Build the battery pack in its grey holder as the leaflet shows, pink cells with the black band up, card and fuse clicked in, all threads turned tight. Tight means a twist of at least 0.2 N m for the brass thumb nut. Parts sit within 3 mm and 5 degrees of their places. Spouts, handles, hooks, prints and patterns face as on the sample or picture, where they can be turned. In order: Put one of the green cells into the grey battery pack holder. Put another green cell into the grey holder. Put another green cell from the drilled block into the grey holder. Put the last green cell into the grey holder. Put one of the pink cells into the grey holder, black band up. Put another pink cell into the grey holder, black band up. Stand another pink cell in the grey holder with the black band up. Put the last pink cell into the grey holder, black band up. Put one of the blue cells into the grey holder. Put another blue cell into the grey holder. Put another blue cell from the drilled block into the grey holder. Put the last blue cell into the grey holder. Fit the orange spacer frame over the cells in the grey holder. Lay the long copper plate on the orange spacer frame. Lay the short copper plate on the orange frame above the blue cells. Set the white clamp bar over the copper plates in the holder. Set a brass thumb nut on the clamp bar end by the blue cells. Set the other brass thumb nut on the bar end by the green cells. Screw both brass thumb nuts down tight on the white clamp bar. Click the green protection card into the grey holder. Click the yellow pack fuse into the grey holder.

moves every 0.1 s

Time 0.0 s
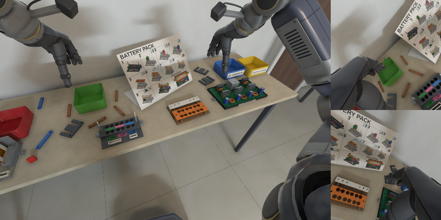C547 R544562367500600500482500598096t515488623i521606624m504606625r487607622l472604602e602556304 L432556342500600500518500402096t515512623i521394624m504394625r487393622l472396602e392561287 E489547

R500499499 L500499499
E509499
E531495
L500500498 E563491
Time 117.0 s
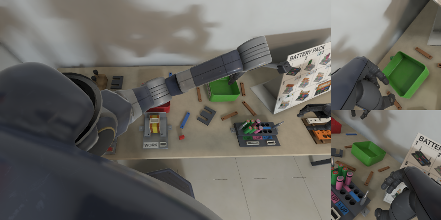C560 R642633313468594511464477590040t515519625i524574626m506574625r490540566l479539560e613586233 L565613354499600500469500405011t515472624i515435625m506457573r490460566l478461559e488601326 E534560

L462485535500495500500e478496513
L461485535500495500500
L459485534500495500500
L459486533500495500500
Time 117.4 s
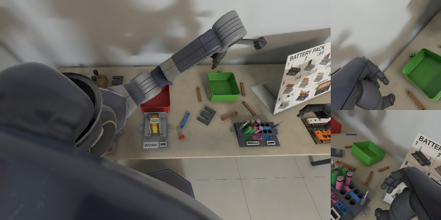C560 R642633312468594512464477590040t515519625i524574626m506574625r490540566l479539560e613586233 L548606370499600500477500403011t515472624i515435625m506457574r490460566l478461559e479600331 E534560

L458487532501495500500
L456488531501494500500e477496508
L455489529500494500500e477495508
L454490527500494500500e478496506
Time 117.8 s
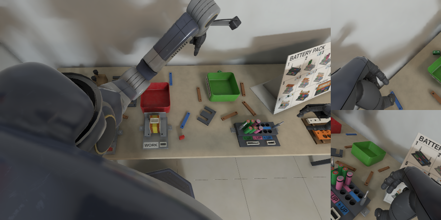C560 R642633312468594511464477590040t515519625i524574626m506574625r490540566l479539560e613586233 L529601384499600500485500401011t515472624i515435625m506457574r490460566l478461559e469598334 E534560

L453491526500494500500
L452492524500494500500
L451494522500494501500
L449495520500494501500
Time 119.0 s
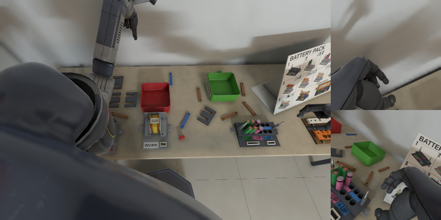C560 R642633312468594511464477590040t515519625i524574626m506574625r490540566l479539560e614586233 L462599405499600500514500401014t515474624i515433625m506456574r490460566l478461559e439600329 E534560

L446507497500493500500
L447508495500493500500
L447510492500493501500
L448511490501494501500
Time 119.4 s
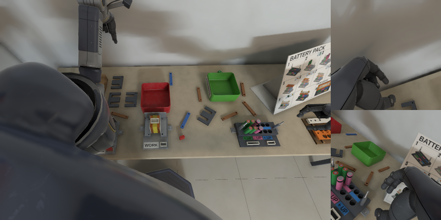C560 R642633312468594511464477590040t515519625i524574626m506574625r490540566l479539560e614586233 L438603404499600499525499403014t515474624i515433625m506456574r490460566l478461559e432603322 E534560

L449511488501494500500
L450512486500494500500e486507482
L450514484500494500500e486507482
L450515482500494500500e490508482
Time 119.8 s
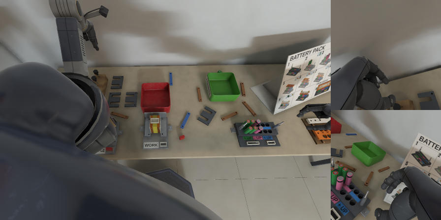C560 R642632313468594511464477590040t515519625i524574626m506574625r490540566l479539560e614586234 L419607399500600500532500405014t515474624i515433625m506456574r490460566l478461559e426607314 E534560

L452515481500494500500e492507482
L453515480500494500500
L453516478500494500500
L453517477500494500500
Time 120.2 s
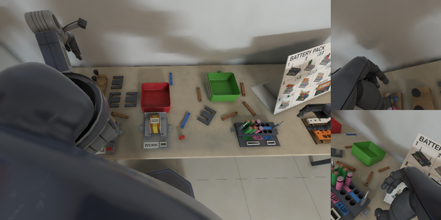C560 R642632313469594511464477590040t515519625i524574626m506574625r490540566l479539560e614586234 L397615391500600500541500409014t515474624i515433625m506456574r490460566l478461559e423610306 E534560

L454517477500494500500
L454517477500494501500
L454517477500494501500
L455517477500494500500e491500487
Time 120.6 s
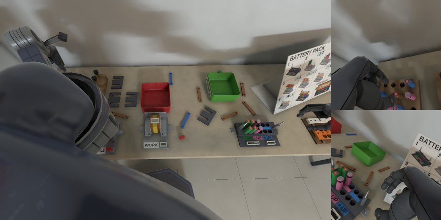C560 R642633313468594511464477590040t515519625i524574626m506574625r490540566l479539560e614586234 L377623382500600499549499413014t515474624i515433625m506456574r490460566l478461559e420612301 E534560

L457519478500495500500
L461522480501495500500
L474529487e506505498
L487536492500498501500e512508500
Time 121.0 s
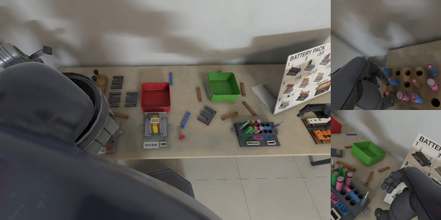C560 R642632313469594511464477590040t515519625i524574626m506574625r490540566l479539560e614586234 L359632373501600500556500417014t515474624i515433625m506456574r490460566l478461559e419612297 E534560

L496531497e510508499
L499520499
L501509499
hold
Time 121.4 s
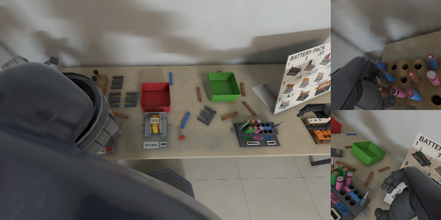C560 R642632313469594511464477590040t515519625i524574626m506574625r490540566l479539560e614586234 L357644372500600500556500417014t515474624i515433625m506456574r490460566l478461559e421614296 E534560

L500500499
hold
L500500499
L501506499
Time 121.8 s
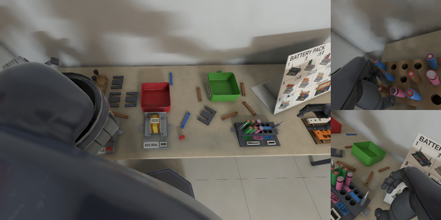C560 R642632313469594511464477590040t515519625i524574626m506574625r490540566l479539560e614586234 L357644372500600500556500417014t515474624i515433625m506456574r490460566l478461559e422614296 E534560

L501513499t500496500i500504500
L501514499t500495500
L500511499t500495500i500504500
L500507499t500496500i501505500
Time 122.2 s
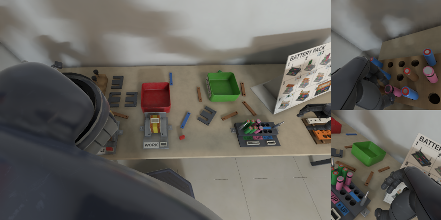C560 R642632313469594511464477590040t515519625i524574626m506574625r490540566l479539560e614586234 L357650372500600500556500417008t515469624i515437625m506456574r490460566l478461559e423615296 E534560

Lt500496500
Lt500501500i500501500
Lt500495498i500505498
Lt501490497i501510497m500500497r500500497l500500498
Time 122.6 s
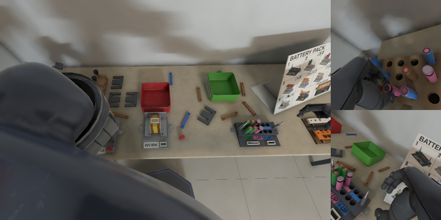C560 R642632313469594511464477590040t515519625i524574626m506574625r490540566l479539560e614586234 L357651372500600500556500417007t515469625i516438626m506456574r490460566l478461559e423616296 E534560

Lt501485495i502513495l501500497
Lm500500497
Li502513496m500500497r500500497l501499498
Lm500500497r500500497l501500498
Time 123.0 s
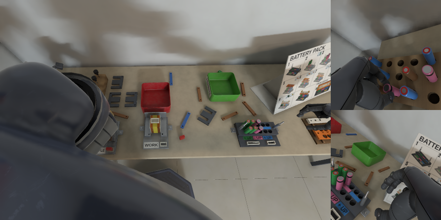C560 R642632313469594511464477590040t515519625i524574626m506574625r490540566l479539560e614586234 L357651372500600500556500417004t515467624i516439625m506456571r490460563l479460556e423616296 E534560

Lm500500497l500500498
Lm500500497r500500497l500500498
hold
L501499499m500500497r500499497l500499498
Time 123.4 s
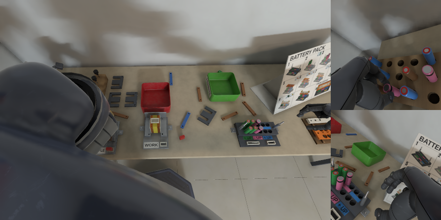C560 R642632313469594511464477590040t515519625i524574626m506574625r490540566l479539560e614586234 L357651372500600500556500417004t515467624i515439625m506456567r491460560l479460554e423616296 E534560

hold
Lm500500497l500499498
Lr499499499
hold
Lm500499499r499499499l500499499
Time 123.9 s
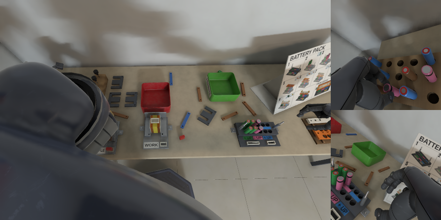C560 R642632313469594511464477590040t515519625i524574626m506574625r490540566l479539560e614586234 L358651372500600500556500417004t515467624i515439625m507456564r490459557l478459552e423616296 E534560

L500494498
L500483498
L500469499r500498499
L500457499
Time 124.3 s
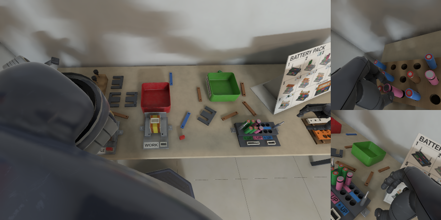C560 R642632313469594511464477590040t515519625i524574626m506574625r490540566l479539560e614586234 L358641372500600500556500417005t515467624i515439625m507455563r490457556l478458551e422615296 E534560

L503450500500501499500
L508448503500502499500
L518455508500504500500e490488509
L531467515500506500500
